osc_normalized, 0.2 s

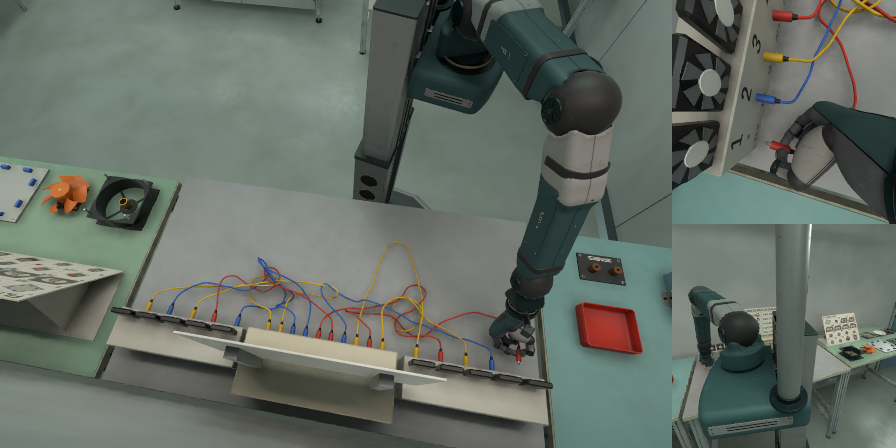R 432 -532 45, 75 -41 -52, -59 -5 -81, 1, tips 17 35 106, 19 55 108, 7 45 62. Base. Camera 68 -780 943, -19 40 -90, 92 39 -1

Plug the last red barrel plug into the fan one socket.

[0.005, -0.021, -0.009, 0.000, 0.000, 0.000, 1.00, 0.000, 0.000, 0.000, 0.000, 0.000, 0.000, 0.000, 0.000, 0.000, 0.000, 0.000, 0.000]
